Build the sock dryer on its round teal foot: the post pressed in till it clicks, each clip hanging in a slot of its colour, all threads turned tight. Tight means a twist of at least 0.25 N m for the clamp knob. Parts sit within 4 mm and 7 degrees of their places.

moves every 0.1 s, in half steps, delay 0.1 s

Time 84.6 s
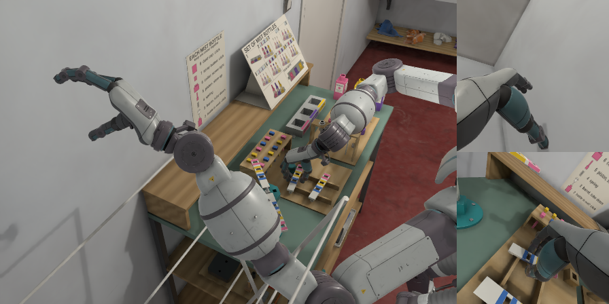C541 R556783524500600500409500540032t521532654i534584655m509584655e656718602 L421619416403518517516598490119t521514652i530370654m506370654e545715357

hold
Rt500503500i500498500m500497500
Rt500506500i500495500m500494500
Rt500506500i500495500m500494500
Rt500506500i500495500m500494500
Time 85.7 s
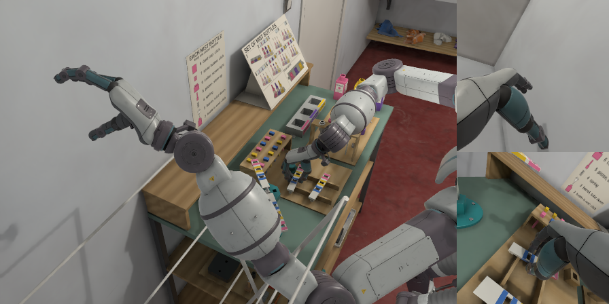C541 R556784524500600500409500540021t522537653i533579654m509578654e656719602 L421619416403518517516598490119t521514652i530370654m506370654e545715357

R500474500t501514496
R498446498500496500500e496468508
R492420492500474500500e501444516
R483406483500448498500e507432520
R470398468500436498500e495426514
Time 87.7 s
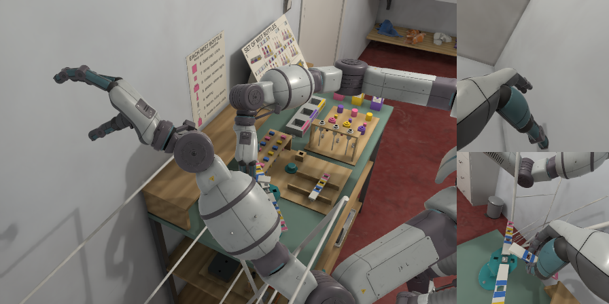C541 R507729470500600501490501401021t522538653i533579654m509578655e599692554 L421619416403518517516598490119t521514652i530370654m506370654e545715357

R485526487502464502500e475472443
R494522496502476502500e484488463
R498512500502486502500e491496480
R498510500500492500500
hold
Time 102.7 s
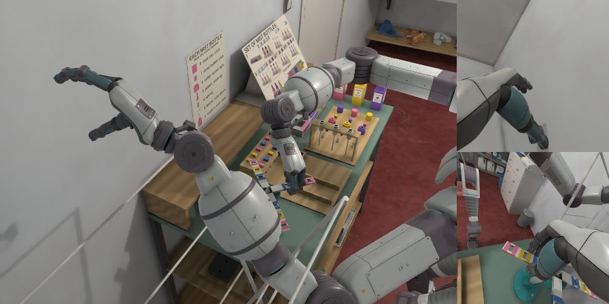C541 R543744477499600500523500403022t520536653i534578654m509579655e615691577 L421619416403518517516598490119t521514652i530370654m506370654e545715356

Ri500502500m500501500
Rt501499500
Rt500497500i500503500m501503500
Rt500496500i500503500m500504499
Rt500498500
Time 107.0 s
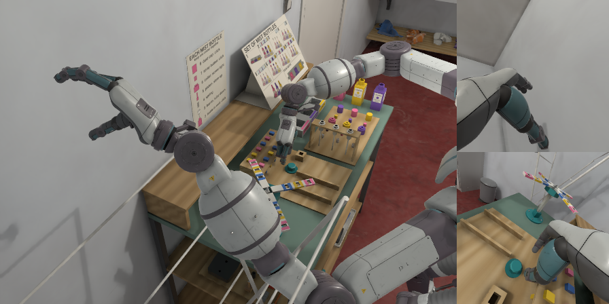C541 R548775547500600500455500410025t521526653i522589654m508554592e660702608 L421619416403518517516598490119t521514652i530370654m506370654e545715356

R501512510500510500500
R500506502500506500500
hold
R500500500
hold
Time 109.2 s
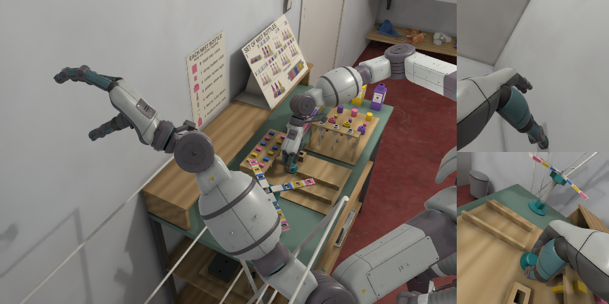C541 R554786546500600500448500415021t522528654i523585655m508554593e667706610 L421619416403518517516598490119t521514652i530370654m506370654e545715356

Rt500505500i500495500
Rt500504499i500496499
Rt501509497i502490497m500500497
Rt501515496i502485496m500499496
Rt501517496i502484496m500500496
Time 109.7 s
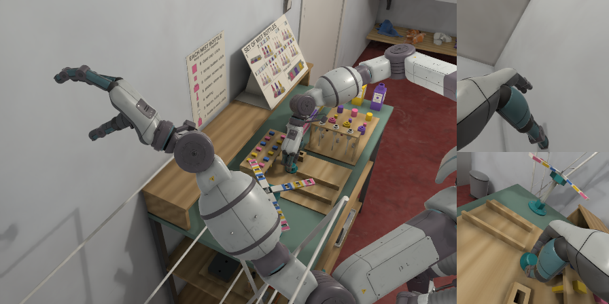C541 R554786546500600500448500415017t521531653i523582655m509554591e667706610 L421619416403518517516598490119t521514652i530370654m506370654e545715356

Rt502517496m500500496
Rm500500496
Rm500500496
Rm500500496
hold
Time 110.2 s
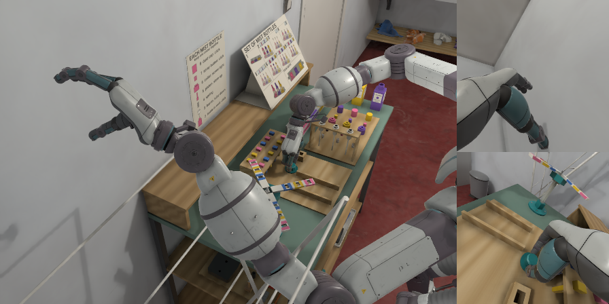C541 R554786546500600500448500415016t520532653i523582655m509554584e667706610 L421619416403518517516598490119t521514652i530370654m506370654e545715356

R500496500m500500496
R500478500
R496454494500498500500
R482432459500486500500m500502498e466470492
R468422424500476500500e435464481
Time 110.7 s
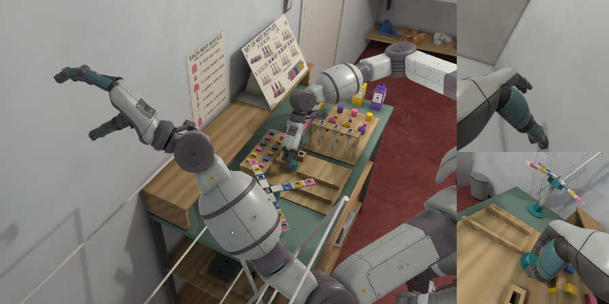C541 R553780545500600500449500414016t520532653i523582655m509554580e667704610 L421619416403518517516598490119t521514652i530370654m506370654e545715357

R461418408500476500500e421466472
R461420408500482498500e425468470
R463418410500484498500e424466466
R463420410500486498500e424466462
R463424408500486500500e424466456
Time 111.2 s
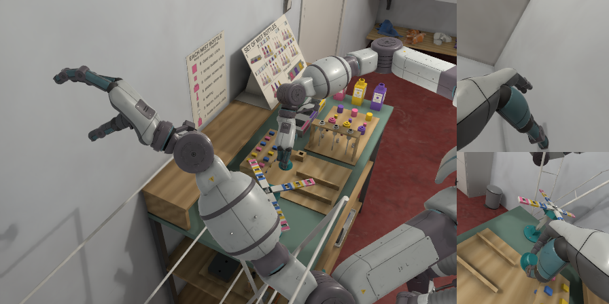C541 R543758521501600500466501406017t520532653i523582655m509556578e648695603 L421619416403518517516598490119t521514652i530370654m506370654e545715356

R461426404498486500500e422466450
R459428402498486500500t504516497e421466444
R459434402500488500500e423470440
R457434402500486500500e425470434
R459440402498484500500e424472426
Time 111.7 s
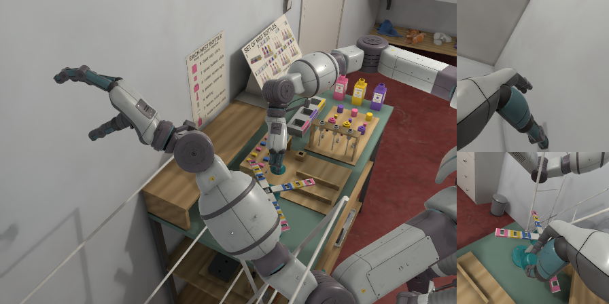C541 R533738495501600500478501402017t521532653i523582655m509556578e626686589 L421619416403518517516598490119t521514652i530370654m506370654e545715357

R463454410500484500500
R468472422500484500500
R477494445498484500500
R486512467498486502500
R493516484500492502500e485506481
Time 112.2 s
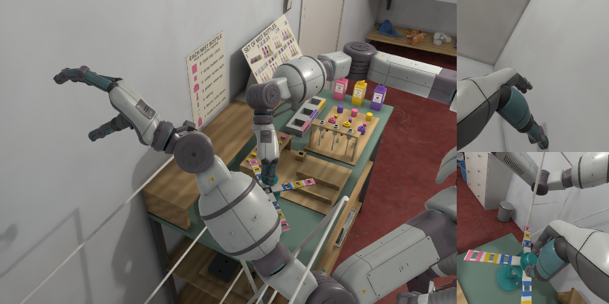C541 R524730474502600500494500400017t522532653i523582655m509556578e609682570 L421619416403518517516598490119t521514652i530370654m506370654e545715357

R498510494500496500500e491500490
R500504498500498500500
hold
hold
hold
hold
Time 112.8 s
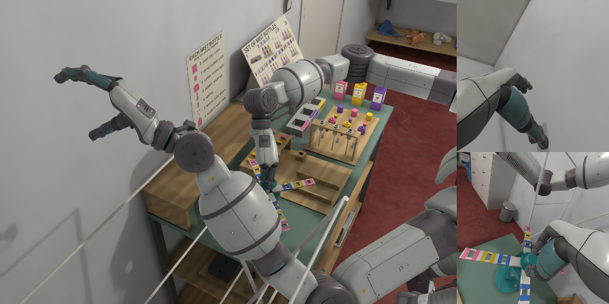C541 R523732473502600500497500400017t522532653i523582655m509556578e607684568 L421619416403518517516598490119t521514652i530370654m506370654e545715356

R500502500
R500506496
R498508494
R498508494
R496508494
R496510494
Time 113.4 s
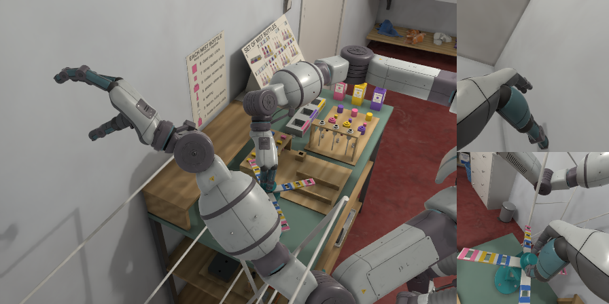C541 R523734471502600500497500400017t522532653i523582655m509556578e607685567 L421619416403518517516598490119t521514652i530370654m506370654e545715356

R498510496
R498510498
R498510500
R500510500
R500510500
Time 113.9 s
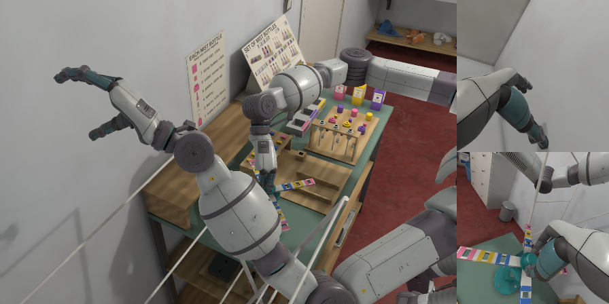C541 R523737471502600500497500400017t522532653i523582655m509556578e606686566 L421619416403518517516598490119t521514652i530370654m506370654e545715356

R500508500
R500500500
hold
hold
hold
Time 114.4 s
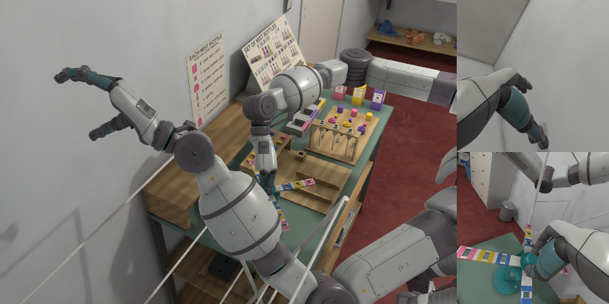C541 R523737471502600500497500400017t522532653i523582655m509556578e606687566 L421619416403518517516598490119t521514652i530370654m506370654e545715356

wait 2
R500500502500500502500t502517496i502483495
R500500504502502504500t503518496i503482495
R502500504502514502500
R500500504500532500500
R500500504500554500500e528464537
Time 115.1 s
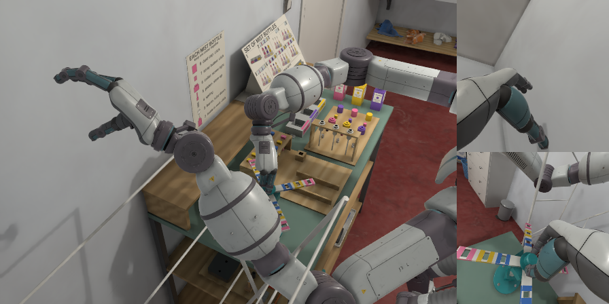C541 R523737471500600500493500400016t521532653i523582655m509556578e607686568 L421619416403518517516598490119t521514652i530370654m506370654e545715356

R500500504502570502500
R500500504500572502500
R500500504500568502500e525426519
R500502504500564500500
R502502504500562500500e510438499
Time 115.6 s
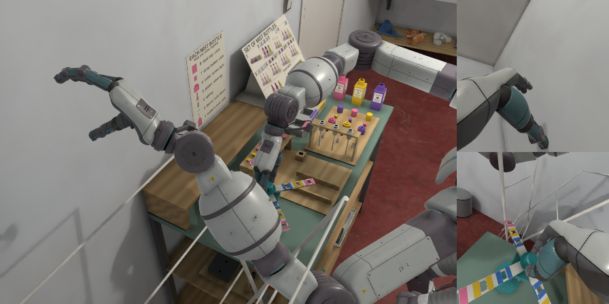C541 R523737471500600500439500420016t522532653i523582655m509556578e614672575 L421619416403518517516598490119t521514652i530370654m506370654e545715356

R502502504502564500500e504486502
R502502504502566502500e496528502
R500502506502566502500e488556497
R500502504502578500500e475568481
R502502504502592500500
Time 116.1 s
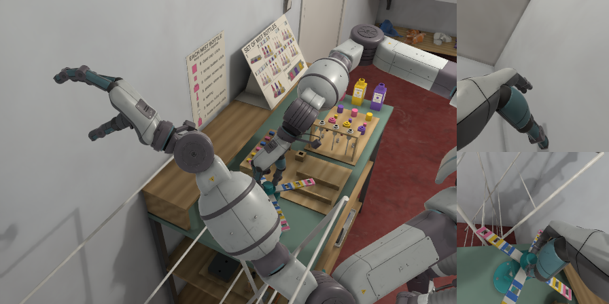C541 R523737471500600499405500467016t522533653i524582655m509556578e614672575 L421619416403518517516598490119t521514652i530370654m506370654e545715356

R502500502504602500500
R502500502504608500500
R502500500504610500500e441480405
R500500500504610498500e443462395
R500500500506606498500e449464393
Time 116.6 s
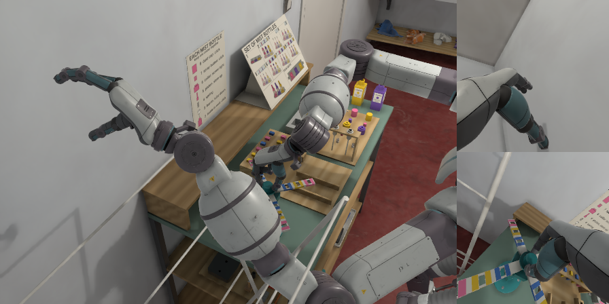C541 R523737472500600498418501557016t523532653i524581655m509556578e602676559 L421619416403518517516598490119t521514652i530370654m506370654e545715356

R500498500506602498500t501517495i502484495e459488406
R500498500504580498500t501509498i501492498
R500500502504546498500t501500500i500501500
R502500502502516500500
R502500502502494500500t502500500i500501500
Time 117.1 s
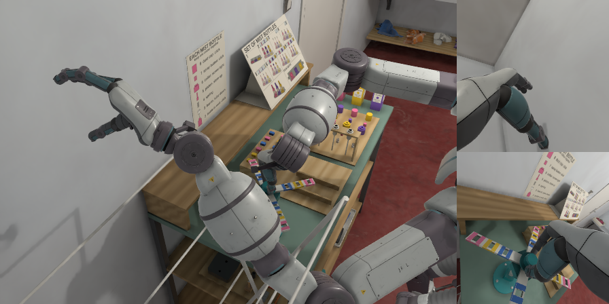C541 R523737472500600500480500598018t521530653i524581655m509556578e593674539 L421620416403518517516598490119t521514652i530370654m506370654e545715357

R500498502500460500500i500501500e513476527
R498496502500420500500t501500500i500502500
R498494502498396500500t499496500i499506500m500500501e544470588
R502498504498388498500i499506500m500499506e551480597
R502498504498388500500t498498499m500498509
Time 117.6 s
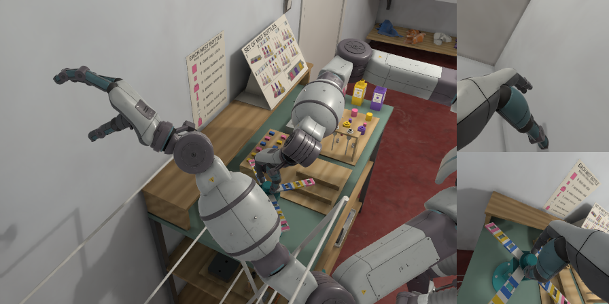C541 R523737471500600501437500577022t523528654i523585655m509556579e598669549 L421619416403518517516598490119t521514652i530370654m506370654e545715356

R500498500496390500500t499501500m500498509e561506599
R498500498496396500500m500500507
R498498498496406502500t500501500m500500505e549512569
R500500500494414500500e539500550
R500496500496422500500
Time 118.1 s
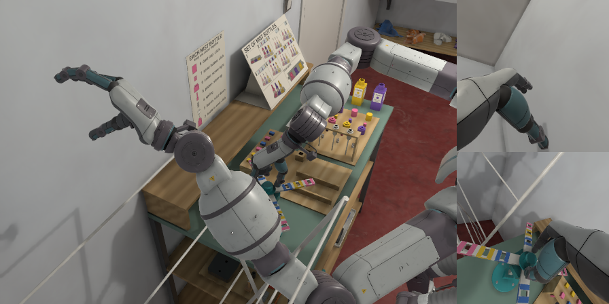C541 R523737472500600502400501491024t522527654i522589655m509554591e611669571 L421619416403518517516598490119t521514652i530370654m506370654e545715356

R498496500496428502500
R500500498496432500500
R498500500496434500500
R498500500496434498500
R498502498496434498500e487574489
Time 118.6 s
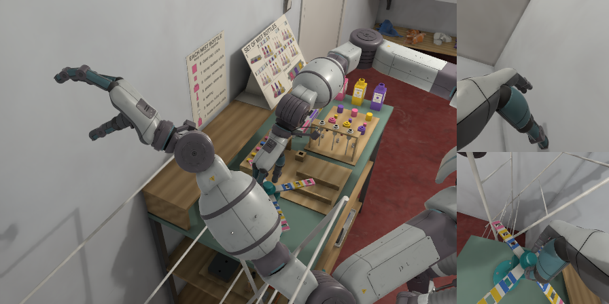C541 R523737472499600501427500432024t522527653i522589655m509554592e615675577 L421619416403518517516598490119t521514652i530370654m506370654e545715356

R498500496498432500500t500502500i500498500e477602473
R500502498498424500500t499505500i500495500e468602456
R500502500498420498500i500495500
R500502500500442498500t500505500i501495500
R498498498500470500500t500504500i500499500
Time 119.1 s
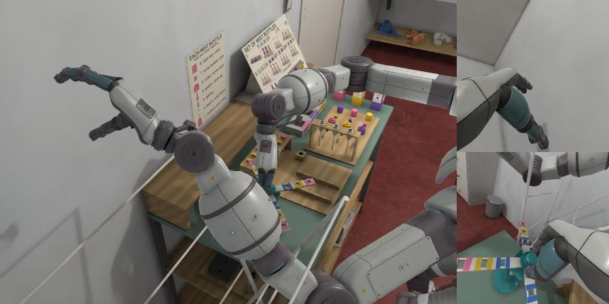C541 R523737471499600500478500402020t521530653i522586655m509554592e609697569 L421619416403518517516598490119t521514652i530370654m506370654e545715356

R500500498500492500500t500504500
R502500500500510498500t500505499i500493499e504510502
R502500500502540498500t501512497i502485497m500500497
R500500500502568500500t502518495i503480495m500499496
R500500502500578502500t503518495i503482495m500500496
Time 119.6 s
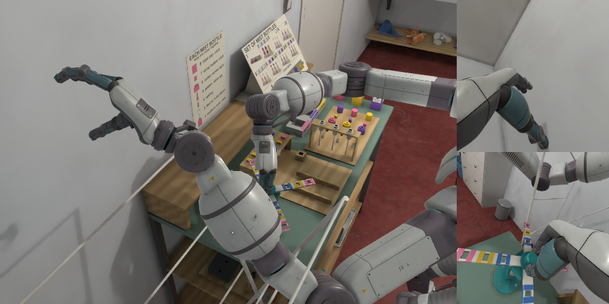C541 R523737471501600500485500401014t520534653i523583655m509554591e608699568 L421619416403518517516598490119t521514652i530370654m506370654e545715356

R502500502500576502500t503520495i503481495m500500496
R500498502500574502500m500500496e520448531
R500500502500572500500m500500496e513434521
R500500502500572500500
R500500502502572502500m500500496
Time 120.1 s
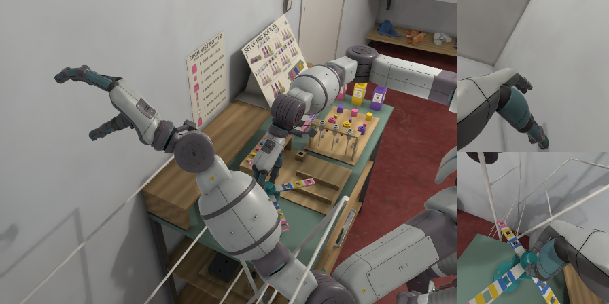C541 R523737471500600500430500429013t521534653i523582655m509554585e615688577 L421619416403518517516598490119t521514652i530370654m506370654e545715356

R500500502502574502500
R500500502502580500500
R500500504502586500500m500501498e466476456
R500500502502594500500
R500500502502604500500e444482419
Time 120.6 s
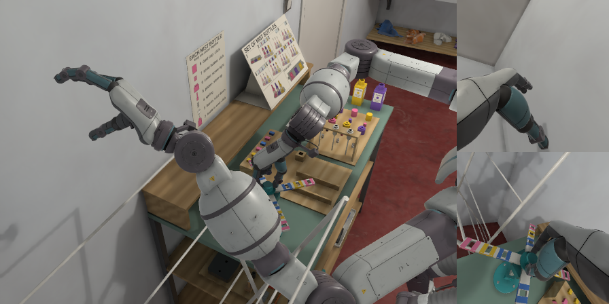C541 R523737472500600499400500500014t522534653i524582655m509554580e610681572 L421619416403518517516598490119t521514652i530370654m506370654e545715356

R500500502502610498500
R500500500504608498500e441466395
R500498502504606498500e449448395
R500498502504602498500e457470402
R500498502502578498500e470488426
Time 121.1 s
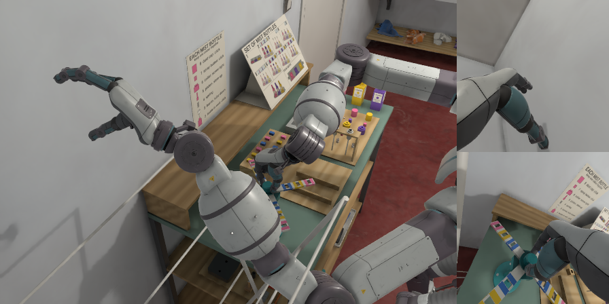C541 R523737472499600499436500577015t522533654i524581655m509555579e597675549 L421619416403518517516598490119t521514652i530370654m506370654e545715357

R500498502502538498500
hold
hold
hold
R500500500500500500500
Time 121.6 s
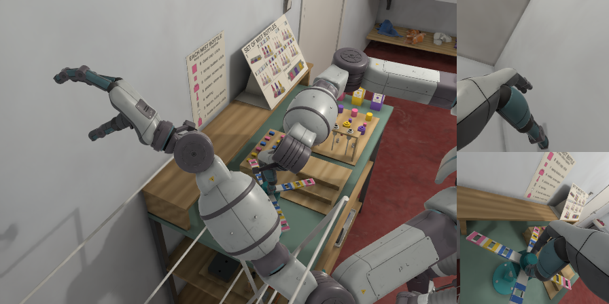C541 R523737471499600500477499597015t521532654i524580655m509555579e593674539 L421619416403518517516598490119t521514652i530370654m506370654e545715356

hold
hold
hold
R500500500500500500500
hold
hold
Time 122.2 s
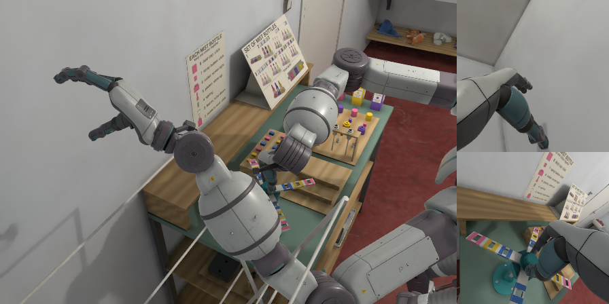C541 R523738471499600501477499597015t521533654i524581655m509555579e593674539 L421619416403518517516598490119t521514652i530370654m506370654e545715356

R500500502
Rt503515497i501488497m500501499
R500500502498508498500t501504499i500497499m500501500
R500500504498512496500t500499500i500501500m500499500
R500500504498500498500m500499501
R500500502498478498500t500501500i500501500
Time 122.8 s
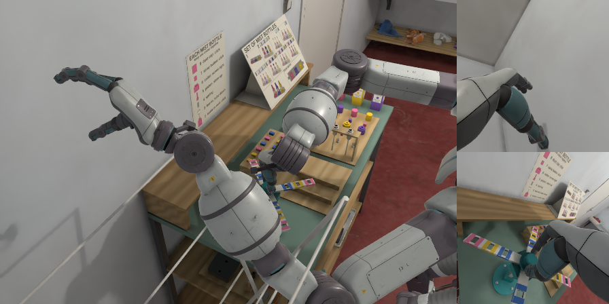C541 R523737471499600501481499598017t521531654i523581655m509556579e592675538 L421619416403518517516598490119t521514652i530370654m506370654e545715356

R500498502498440498500t500501500i500501500
R500496502498404498500t500499499i500504500e538468580
R500496502496388498500t499496499i499507500m500500504e551468599
R502498502496386500500t500497499m500500507
R502502500496388500500i499503500m500499509e561502603
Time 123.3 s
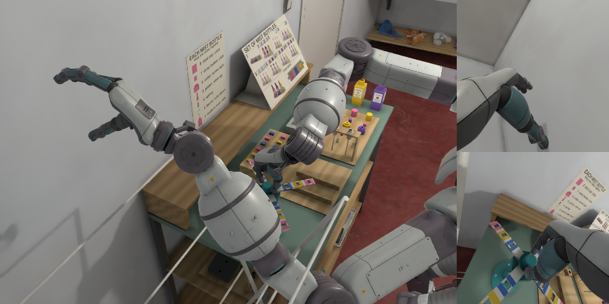C541 R523737472500600501429499570023t521527654i523586655m509554581e599669552 L421619416403518517516598490119t521514652i530370654m506370654e545715356

R500502498496392500500t500501500m500500507
R498498498496400500500m500500505e552518577
R500498498494408500500e545500558
R500498498494416500500t500501500m500500502
R500498498496424500500
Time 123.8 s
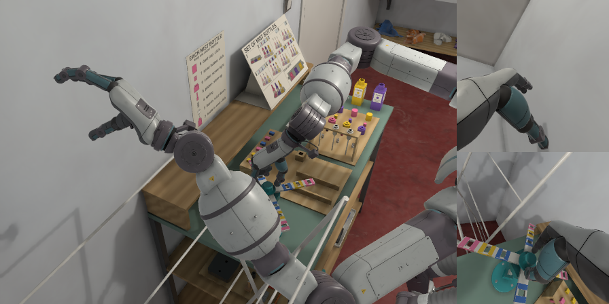C541 R523737472500600502401500484024t521526653i522589655m509554591e612669572 L421619416403518517516598490119t521514652i530370654m506370654e545715356

R498500498496430500500e513530521
R498500498494432500500
R498498498496432500500
R498498498496432500500
R498500496496434498500e483588481
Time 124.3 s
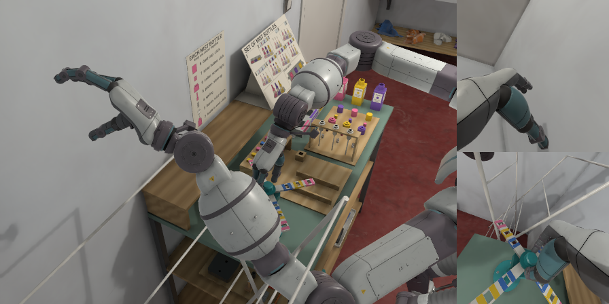C541 R523737472500600501431501427024t521527653i522589655m509554592e615677577 L421619416403518517516598490119t521514652i530370654m506370654e545715356

R498502498498430498500t500504500i500496500e476600467
R498504498498422500500t500505500i500494500
R498502498498428500500t500505500i501494500
R498498496498454498500t500504500i500499500
R500498498500482498500t500504500
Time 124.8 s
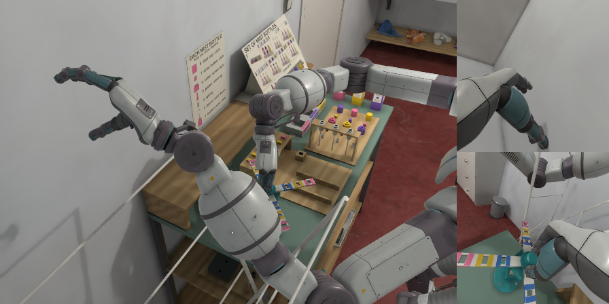C541 R523738472499600500484500401019t521531653i522586655m509554592e608697568 L421619416403518517516598490119t521514652i530370654m506370654e545715356

R500498500500500500500t500505499i501492499e498492500
R500498500500520500500t501511497i503484496m500500497e511482519
R500500500500550500500t501518495i503478494m500499496e528464541
R500500502500572500500t503518495i503480494m500500496
R502498504500578502500t503519495m500500496e536446548
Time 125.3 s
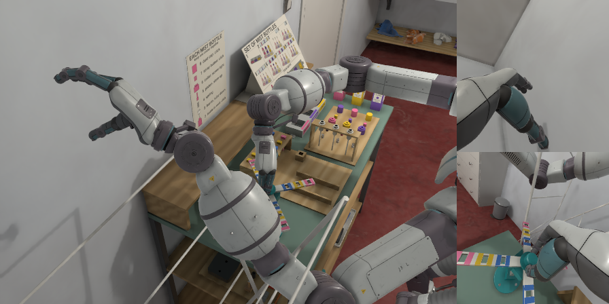C541 R523738471500600501481501402015t521532653i523583655m509554590e609693570 L421619416403518517516598490119t521514652i530370654m506370654e545715356

R502498504500574502500i503481495m500500496
R500500502500570502500m500500496
R500500502500570502500e511478513
R502500502500570502500m500500496
R500500502500572502500
